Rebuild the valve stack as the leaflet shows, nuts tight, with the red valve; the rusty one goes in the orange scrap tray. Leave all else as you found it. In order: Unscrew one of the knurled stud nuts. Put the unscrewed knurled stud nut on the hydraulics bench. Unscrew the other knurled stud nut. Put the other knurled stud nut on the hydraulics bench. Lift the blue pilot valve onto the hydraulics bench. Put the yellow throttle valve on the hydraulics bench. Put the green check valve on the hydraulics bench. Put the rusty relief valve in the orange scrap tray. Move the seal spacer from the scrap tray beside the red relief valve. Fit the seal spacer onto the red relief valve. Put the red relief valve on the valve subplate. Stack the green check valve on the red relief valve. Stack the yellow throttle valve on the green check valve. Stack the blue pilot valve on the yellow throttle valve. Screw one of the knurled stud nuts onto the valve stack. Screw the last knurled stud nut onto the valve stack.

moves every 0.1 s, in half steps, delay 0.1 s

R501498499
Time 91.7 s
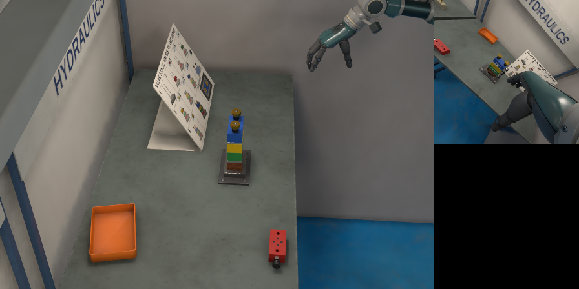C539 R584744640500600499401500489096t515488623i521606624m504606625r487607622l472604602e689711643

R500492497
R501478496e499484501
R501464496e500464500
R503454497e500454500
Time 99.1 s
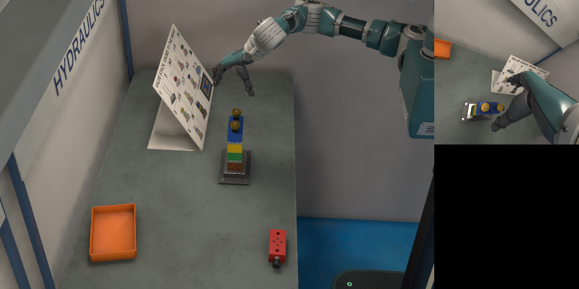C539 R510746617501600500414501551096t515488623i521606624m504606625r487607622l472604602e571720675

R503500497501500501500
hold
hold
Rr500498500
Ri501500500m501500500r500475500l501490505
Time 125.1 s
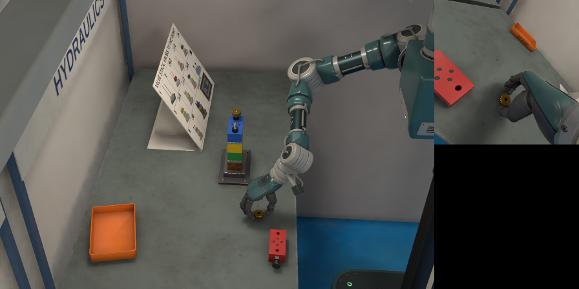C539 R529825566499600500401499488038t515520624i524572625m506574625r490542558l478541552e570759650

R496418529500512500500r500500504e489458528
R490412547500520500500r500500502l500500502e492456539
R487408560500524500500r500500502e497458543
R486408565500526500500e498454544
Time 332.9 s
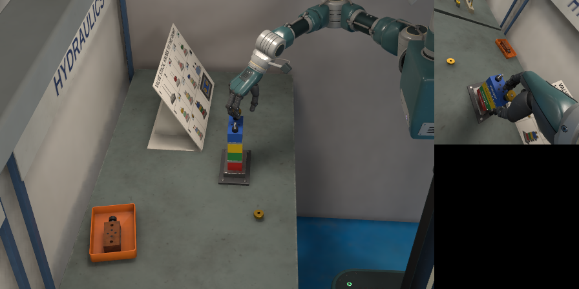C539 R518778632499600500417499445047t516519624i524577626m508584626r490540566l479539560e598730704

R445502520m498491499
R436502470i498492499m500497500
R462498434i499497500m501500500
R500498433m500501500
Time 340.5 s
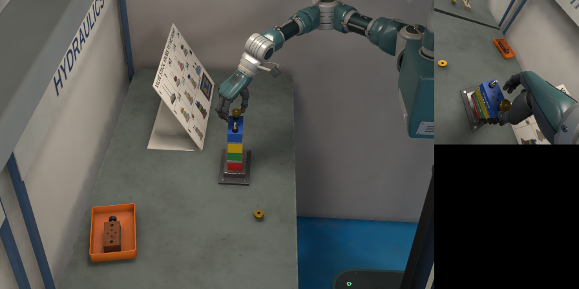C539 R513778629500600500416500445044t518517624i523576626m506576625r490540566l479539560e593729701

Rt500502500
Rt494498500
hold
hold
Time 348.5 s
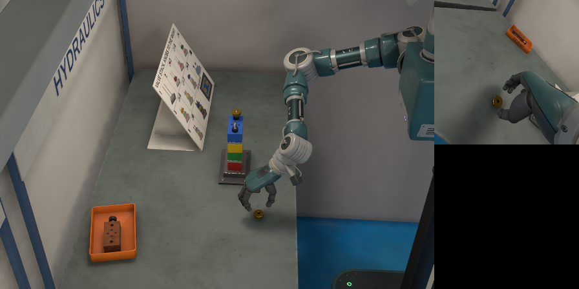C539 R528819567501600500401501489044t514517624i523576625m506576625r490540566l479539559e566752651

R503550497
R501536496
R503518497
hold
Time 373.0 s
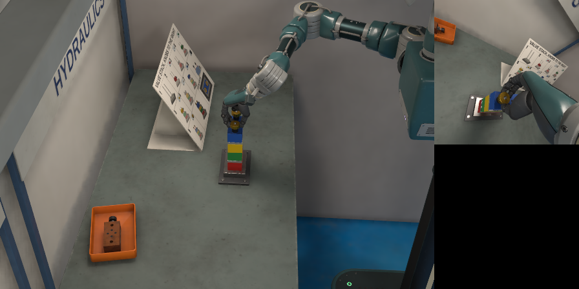C539 R512779616500600500414500551018t509530623i524564625m505561624r490543556l478542551e572725678

R501498496501524499500t517538481i497478491m500485493
R501498496501524499500
R501498493500522500500t518538480
R499498492500522500500
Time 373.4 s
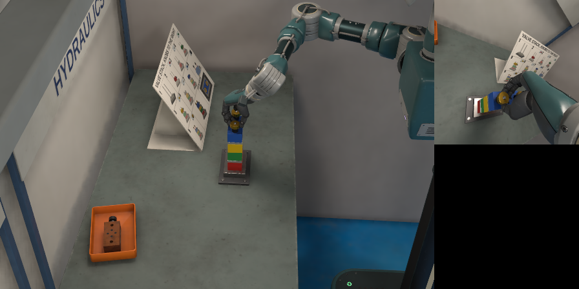C539 R512779617500600500424500564016t509531623i524564625m507560624r490543556l478542551e570725674

R499496492500524500500
R495496490499522501500t518537481i496477490m499491496
R495496490499514501500
hold
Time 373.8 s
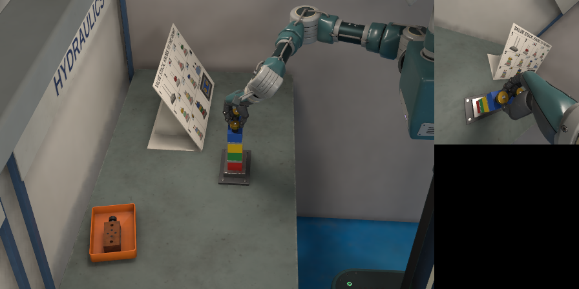C539 R513779617501600500433500574013t509532623i524564625m506556622r490543556l478542551e569726671

Rt520537480i496476490
hold
Rt516529487i498481493m500494497
Rt506510497i500493498m500498499
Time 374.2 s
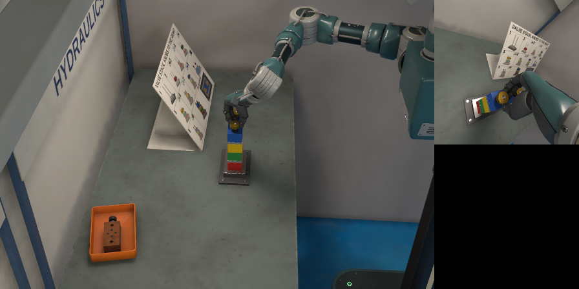C539 R513779617500600500435500576013t509532623i521565625m506556623r490543556l478542551e568726671

R495494490t500499500i501500500m500501500
Ri500501500m500501500
Rt502499500i500502500m500502500
Rt503499500i500503500m500502500
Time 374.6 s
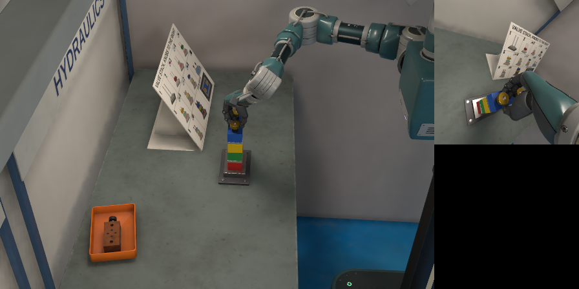C539 R512779617500600500435500576018t506529623i523566625m505558623r490543556l478542551e568726671

R499496492500492500500t504494500i500506500m500507500r500499501l500499501
R498496493500460500500t507489501i501511500m501515501r500499502l500500503
R500498494499422501500t508487501m502518501r500498506l500499504e532490560
R504498498497402500500t504493501i500505500m501513501r500499504l501497504
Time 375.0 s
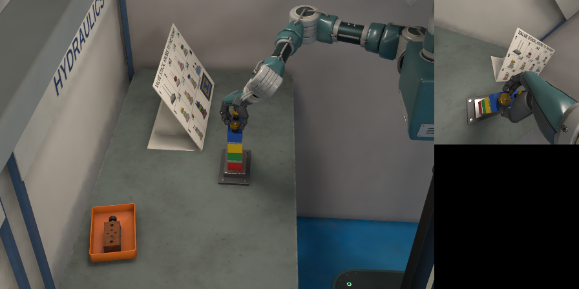C539 R511779615500600501423500564037t512521623i524575625m506570624r490542558l478541553e569725672

R507498501499398499500t502498501i499500500m500504501r500497504l501498504
R506500500500396500500t500501500i500499500m500498501r500498504l501499503e551500572
R504502496499396501500
R503500497497402500500t500501500l500500502
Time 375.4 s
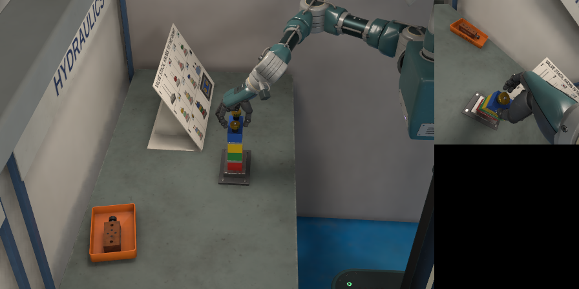C539 R512779616501600501400501498046t515517624i523577625m506577625r490539564l479539558e578724687

R503498497497408500500r500501501
R500498497497434503500r500501501
R500498497497468503500r500501501
hold
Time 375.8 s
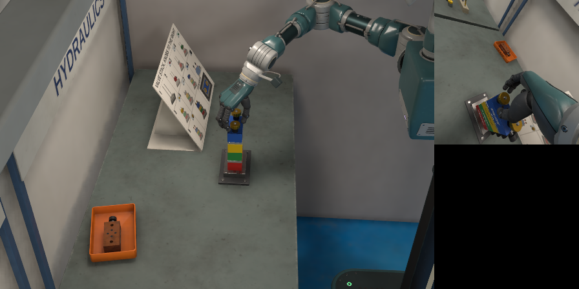C539 R512779616500600500415500447044t515517624i524577625m507576625r490540565l478539559e585725694

hold
hold
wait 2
R503502497
hold
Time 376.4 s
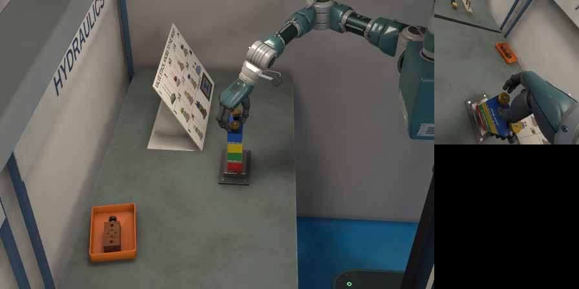C539 R512779616500600500416500446044t515517624i524577625m507576625r490540566l478539559e585725694

hold
hold
R503500497t500504500i500496500m500496500
R503502497t500505500i500495500m500495500
Ri500495500m500495500
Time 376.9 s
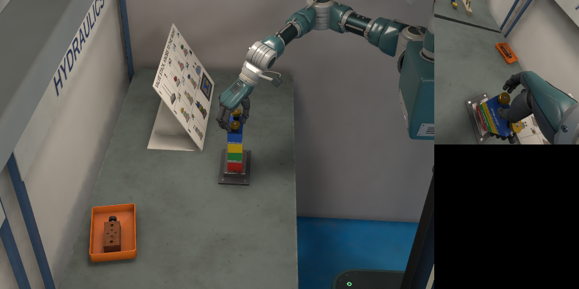C539 R512779616500600500416500446040t515519624i524574625m507574625r490540566l478539559e585726694

Rt500504500i500495500m500495500
Rt500504500i500495500m500495500
Rt500504500i500495500m500495500
Rt500504500i500495500m500495500
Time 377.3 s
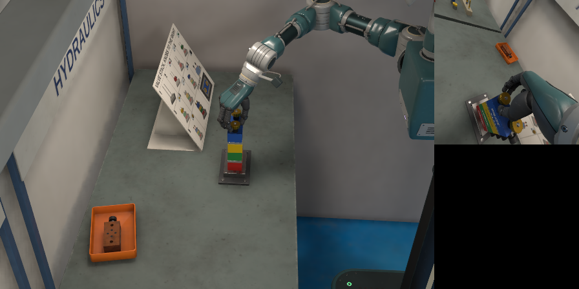C539 R512780616500600500416500446029t515524624i524568625m506568625r490540566l478539559e585726694

Rt500504500i500495500m500495500
Rt500502500i499500500m500500499
Rt501515496i499493498m499493497r500500499l501500499
Rt503530489i498485495m499486494r500500497l501500497
R503498497500504500500t505539482i497479492m499480491
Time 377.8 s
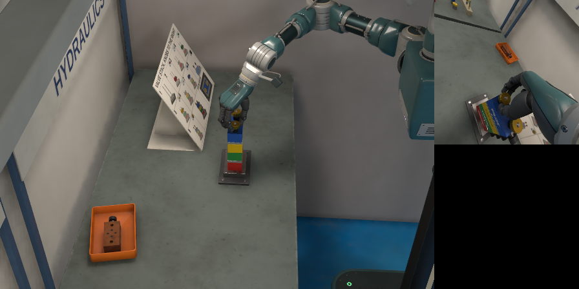C539 R512780616500600500416500446022t515528624i524565625m506564625r490540564l479539558e585726694

R503498497501526499500r500500497l501500497
R501498499501552499500t505539482i496478492m499479491r500500497
R501498499501566501500t507538482m499479490l500500498
R501498499501568501500i497479492r500500497l500500498
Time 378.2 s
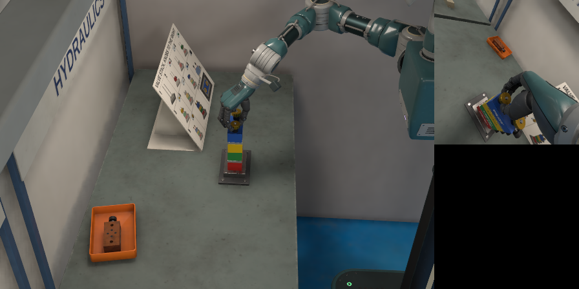C539 R512780616501600500406501467020t510529624i523564625m505564625r490540561l479539555e584726693

R501498501500568500500t513539481l500500498
R501498501501566499500t516539481m500478489r500501497l500501498
R503496500501552499500
R503496497503536500500t519538482i495481492m499480490l500501498
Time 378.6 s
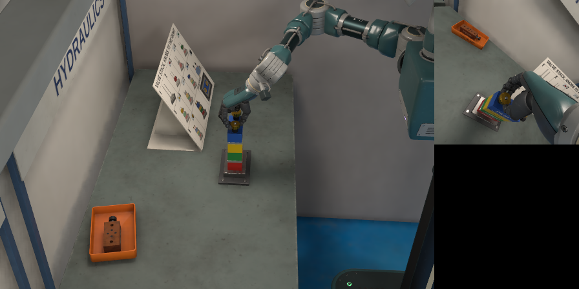C539 R512780616500600500401500511017t505531623i526562625m507563625r490540558l479540553e579726688

R503496497501526501500r499501499
R504496498500524500500t521538481l500501499
R503496497501524499500t522538481i495480491m502482491r500501499
R503498497501492501500
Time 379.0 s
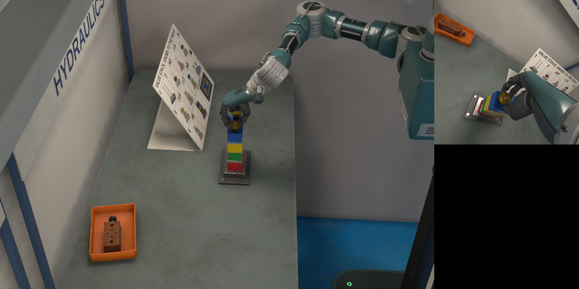C539 R512780616500600499404500529015t505532622i526563625m502560624r490541557l478541551e576727684

R501498496501484501500t523537481i493477490m503484492r500502499
R501498496
Ri494474489m501486493l500501500
Ri500475490m500493497
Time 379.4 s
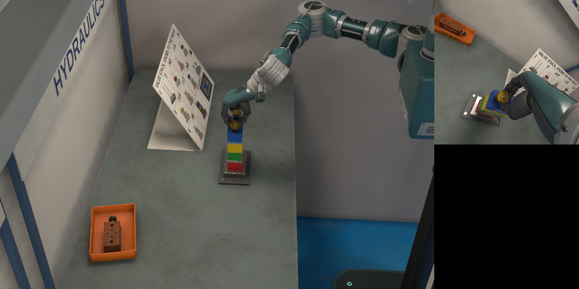C539 R512780618500600500403499525011t513532623i518564625m506552620r490543556l478541551e577727685

Rt508521492i503486495m500502501
R496496480t499501500i503500500m500505503l500499500
Rt498498500i501502500m500506502
R497496482t499498500i500502500m500506502
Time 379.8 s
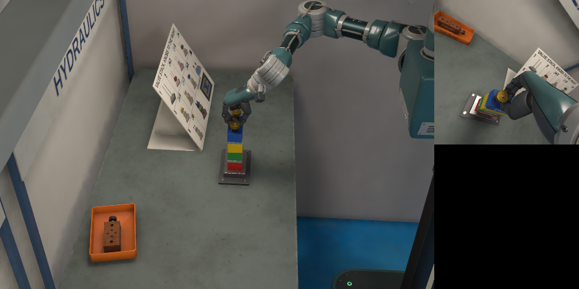C539 R512780618500600501403499525013t511530623i519566625m505550619r490543556l478541551e577727684

Rt501498500i500502500m501507502
Rt501498500i500503500m501507503
R500494482497486500500t503491500i501509500m501519504r500498503l501500501
R500494482497466500500t504486500i501512500m501529505r500499504l501498505
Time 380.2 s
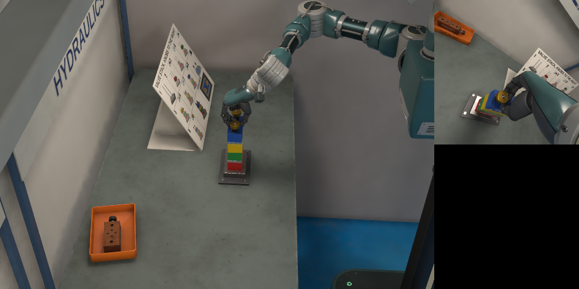C539 R512780618500600501403500525017t512528623i519568625m505551619r490543556l478541551e576727684

R497494482497448500500t502490501i501508500m502533506r500500505l500499504
R501500493500440500500t501496501i503502500m501518502r500499504l500499503e531496538
R504498504499440501500i503498500m500501501r500500503l500500502
R506496505499440501500i503498500m500493500r500500502
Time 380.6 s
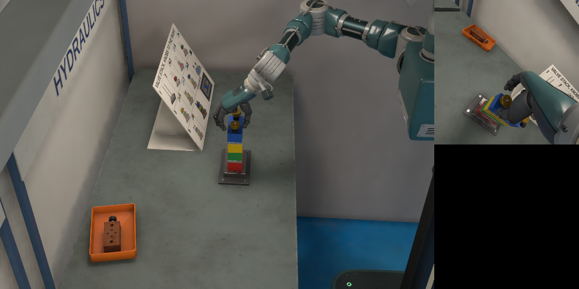C539 R511779614500600500401500490050t515516624i521578625m507584625r490542562l478540556e580727688

R504498501499442501500m500493500r500500502l501500502
R503500497500442500500
R501500496500452500500r500500502l500500502
R501498496499474501500r500499501l500500502
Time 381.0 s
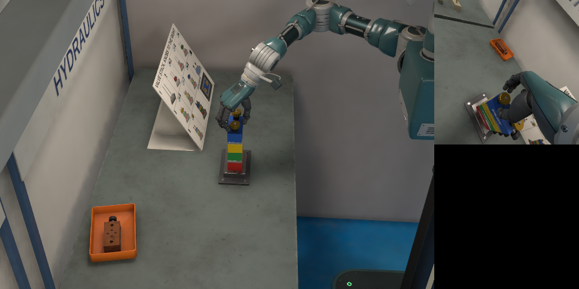C539 R512779616500600500413500451045t515517624i523576625m507577625r490542564l479539558e584727693

Rr500499501
Rr500499501
hold
hold
R501502499t500505500i500495500m500495500
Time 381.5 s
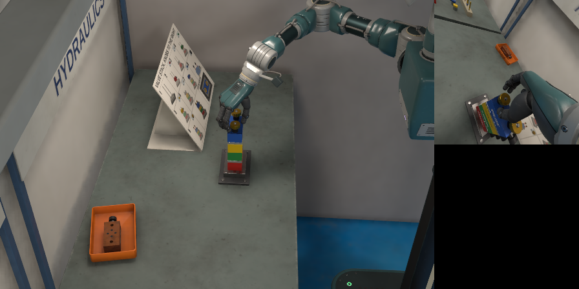C539 R512779616499600499416499446045t515517624i523576625m507576625r490540566l478539560e585727694

R501504499501500499500
Rt500505500i500495500m500495500
Rt500504500i500495500m500495500
Rt500504500i500496500m500495500
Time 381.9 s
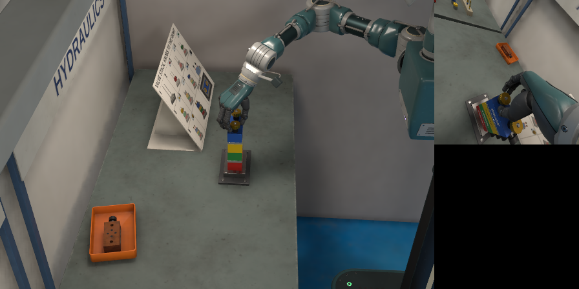C539 R512780616500600500416500446033t515523624i523570625m507570625r490540566l478539560e585728694

Rt500504500i500495500m500495500
Rt500504500i500495500m500495500
Rt500504500i500495500m500495500
R504498498t500506499i500497499m500497499
R504498498t502522493i499490497m499490496r500500498l501500498
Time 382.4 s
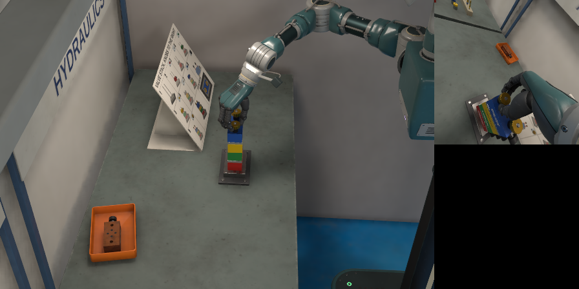C539 R512779616500600500416500446024t515526625i524565626m507565626r490540566l478539560e585727694

Rt504536485i498483494m499483492r500500497
R503498497500504500500t505539481i497481492m499481490r500500497l501500497
R503498497500526500500t505539482i496479492m499479490r500500497e497494497
R503498497500550500500r500500497l500500498
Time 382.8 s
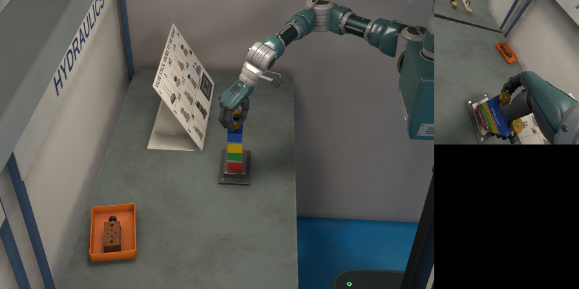C539 R512780616500600500415500448020t515529624i524564625m506564625r490540563l479539557e585728694

R501498499500564500500r500500497l500500498
R500498500500568500500r500500497l500500498
R500498503500570500500t513539481l500501498e471496466
R500498503503568500500t517539481i497483493m499477489r500501497l500501498
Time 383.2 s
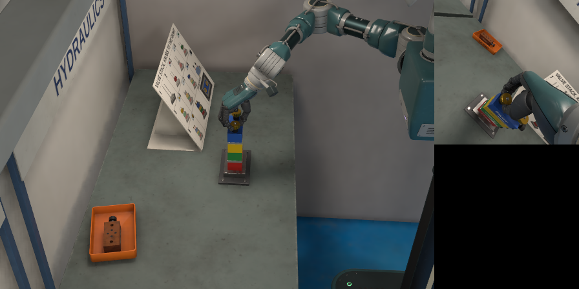C539 R512780615500600499401500488019t505530623i524561625m506565625r490540559l479540554e582727691

R503500500500492500500 B500500500
Rt520539482i497482493m501480490l500501498
Rt520539481i496481492m504484492r499501499
Rt515538481i495476490
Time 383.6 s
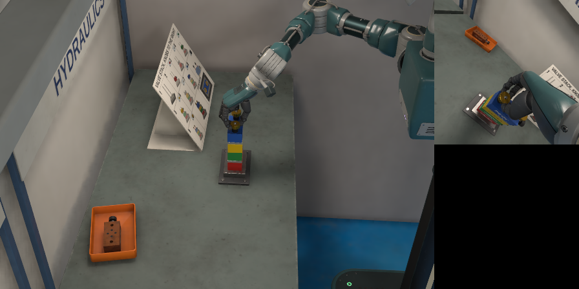C539 R512780616500600498400499491017t510531623i526564625m504560624r490541557l478541552e582727691

hold
Rt511532487i496480493m500488494r500501499
R503498487t505513497i498493498m500495498r500501500
Rt501500500i500501500m500501500r500499500
Rt501499500i500501500r500499500
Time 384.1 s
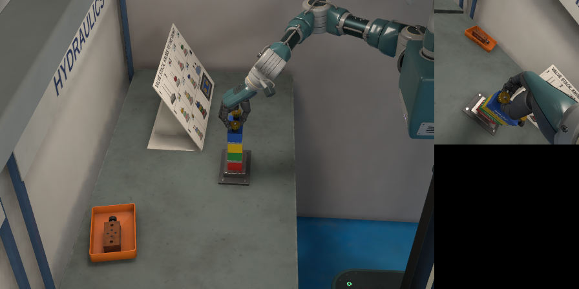C539 R512780616500600499400500491019t510529624i525565626m505561624r490542556l478541551e581727690

R505498488t501499500i500502500m501501500
Rt502499500i500503500m500501500
R505496491t503496500i500505500m500504500r500500501l500500501
R505488491t505490500i500510500m501511500r500499502l500499504
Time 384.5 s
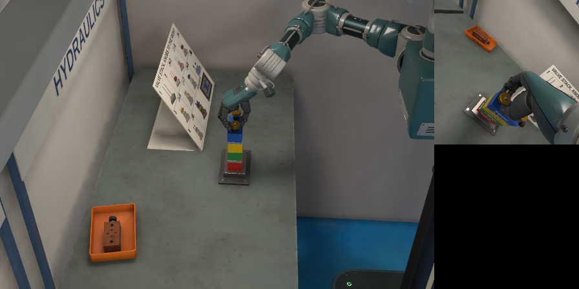C539 R512779616500600499400500491024t509526624i525567626m505564625r490541556l478541551e581727690

R504478493t505485500i499513500m502518499r500499505l500499503
R504458498t503486500i499514500m502518500l501498505
R507444501t501492500i499508500m501509500l501499504
R521440503500510500500r500501504l501499504
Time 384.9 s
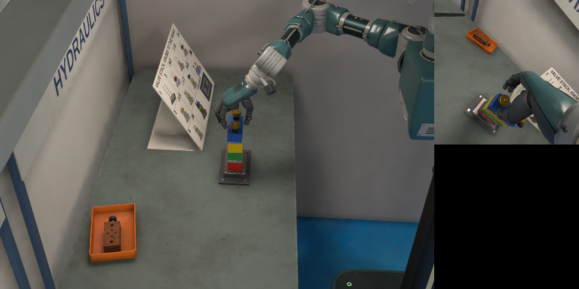C539 R512775614500600498400500490055t515512624i524581626m506582625r490540561l478540555e581725690

R538446502500522500500
R554450502503530500500r500500502
R563452505503534500500r500500502e504464501
R565452504501536499500
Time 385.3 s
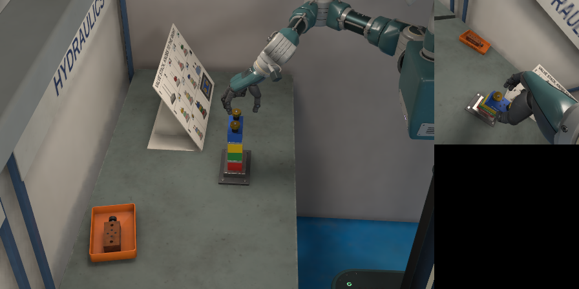C539 R520763616499600499400500506061t515509624i523584626m506585625r490541564l479539559e582718691

R567452506501536499500r500500501
R564454506501534499500
R563456505503532497500
R551464503503528497500
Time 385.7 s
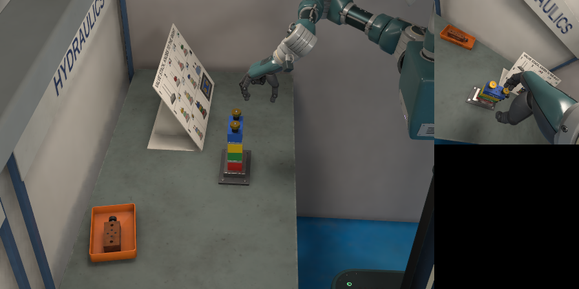C539 R532754618499600499404499528061t515509624i523584626m506585625r490541566l479539559e583713691

R538472499501520499500e501468493
R521486500501512499500e504474498
R510494498
hold
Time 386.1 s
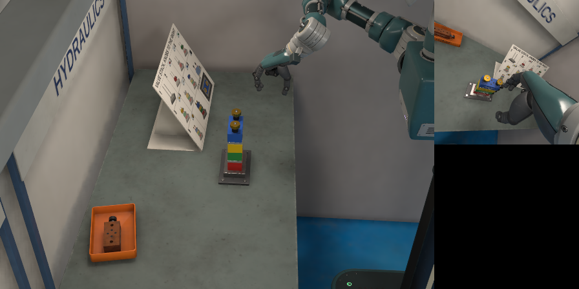C539 R539749619500600500409500542061t515509624i523584626m506585625r490541566l479539559e583707689

hold
hold
hold
hold
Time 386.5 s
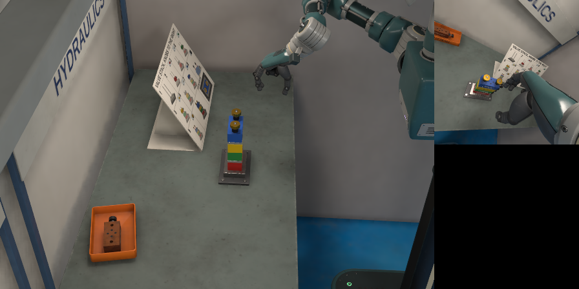C539 R539749619500600500409500542061t515509624i523584626m506585625r490541566l479539559e582707689

hold
hold
hold
hold
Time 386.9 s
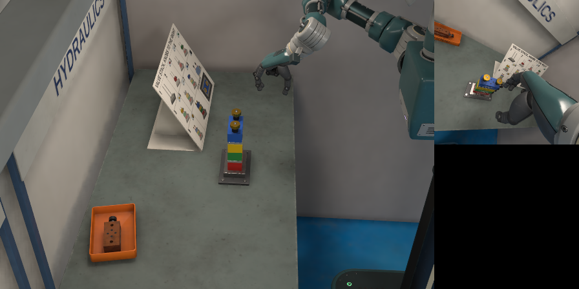C539 R539749619500600500409500542061t515509624i523584626m506585625r490541566l479539559e582707689

hold
hold
hold
hold
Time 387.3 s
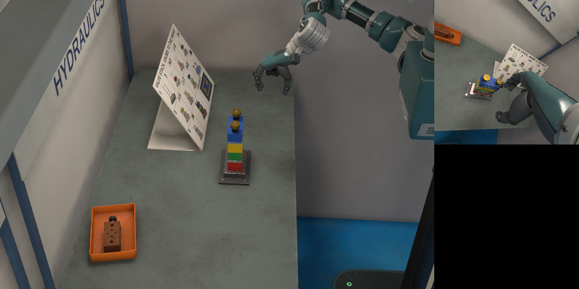C539 R539749619500600500409500542061t515509624i523584626m506585625r490541566l479539559e582707689

done
